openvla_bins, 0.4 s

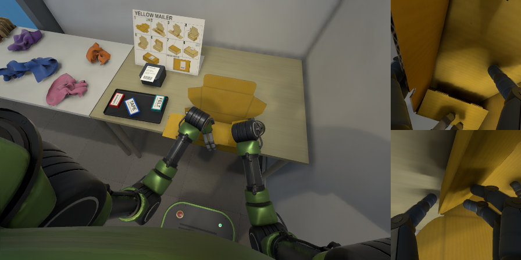R 225 -2 838, -7 1 100, -99 15 -7, 45, tips 0 -39 148, 12 29 145, -12 18 143. L 78 39 867, 32 60 73, -1 -77 64, 100, tips 0 59 146, 12 -58 146, -12 -58 147. Base. Camera 806, 0 -49 -87

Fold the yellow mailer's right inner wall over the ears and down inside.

125 143 140 117 159 162 112 128 126 127 128 144 131 128 143 131 128 128 128 128 128 128 169 128 127 127 128 132 128 128 130 128 128 128 128
